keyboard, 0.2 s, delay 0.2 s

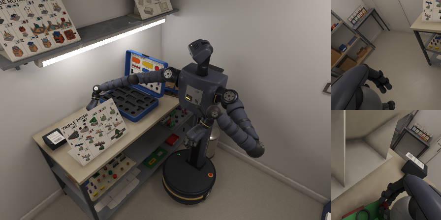R -539 1131 1266, 6 99 -16, -40 -12 -91, 5, tips 14 38 123, 23 55 124, 5 59 124, -10 43 56, -22 42 51. L 160 866 758, 0 100 0, 86 0 51, 21, tips 15 -29 125, 24 -65 125, 7 -65 125, -10 -41 66, -21 -39 60. Base. Camera 1192, 1 64 77, 100 -2 0

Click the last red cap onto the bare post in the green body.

R> r2 w1 x5 L> a1 w1
